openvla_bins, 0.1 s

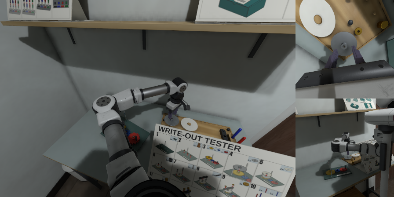R 162 106 660, 0 78 62, -74 42 -53, 44. Base. Camera 1475, 0 -78 -63

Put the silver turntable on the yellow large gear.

128 128 128 128 128 129 102 128 128 128
